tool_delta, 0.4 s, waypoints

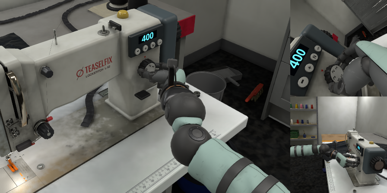R 19 446 718, -70 16 69, 71 23 66, 39, tips 15 20 124, 23 74 125, 5 73 125, -12 41 57, -28 39 52. Base. Camera 1361, 1 59 81, 100 -1 0

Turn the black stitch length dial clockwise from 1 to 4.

R500500500508499548485t502517496i499491498m500493498r500501499l500500500 B500500500
